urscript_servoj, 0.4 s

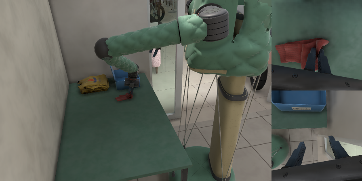R joints -35 32 30 142 38 -90 -21, 398 -511 223, 38 -7 -92, 44 -87 24, 60. L joints 81 -1 -128 97 62 -59 30, 562 -185 25, 18 2 -98, -98 -11 -18, 8. Torso joints 873. Base. Camera 303 1301 923, 12 -86 -50, -99 -10 -7
servoj([-0.6034, 0.5672, 0.5174, 2.4708, 0.6620, -1.5791, -0.3592]) # right
rq_move(115) # right
servoj([1.4100, -0.0137, -2.2378, 1.6963, 1.0761, -1.0293, 0.5166]) # left
rq_move(237) # left
set_torso([0.873])
set_base([0.000, 0.000, 0.0000])

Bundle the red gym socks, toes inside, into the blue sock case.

servoj([-0.6037, 0.5671, 0.5179, 2.4717, 0.6621, -1.5795, -0.3590]) # right
servoj([1.4144, 0.0088, -2.2150, 1.6952, 1.1365, -1.0125, 0.4720]) # left
rq_move(242) # left
set_base([0.000, 0.000, -0.0004])
